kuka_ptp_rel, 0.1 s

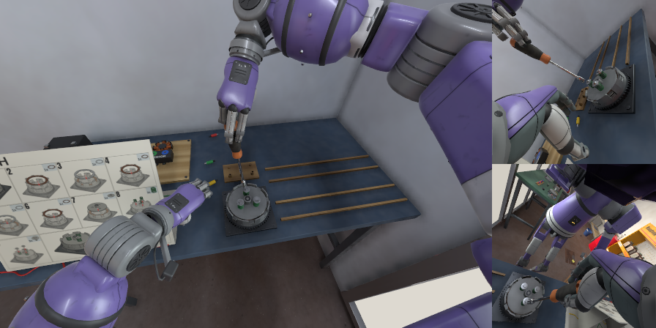R joints 117 32 -92 79 135 -96 -108, 452 -81 291, 8 17 -98, -91 42 0, 23, tips 15 28 124, 23 64 125, 7 69 126, -10 43 55. L joints 23 31 -33 133 17 -60 -5, 408 48 95, 41 -3 -91, -59 75 -29, 70, tips 15 -4 125, 21 -89 125, 4 -89 125, -12 -90 122. Torso joints 488. Base. Camera 132 -20 539, 65 -17 -74, -25 -97 0

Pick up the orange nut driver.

R: PTP_REL {A1 -0.29, A2 0.18, A3 -0.06, A4 0.47, A5 -0.46, A6 0.61, A7 0.14}
R: GRIP(8.1)
L: PTP_REL {A1 -0.03, A2 0.05, A3 0.04, A4 0.01, A5 0.05, A6 0.05, A7 0.00}
L: GRIP(70.0)
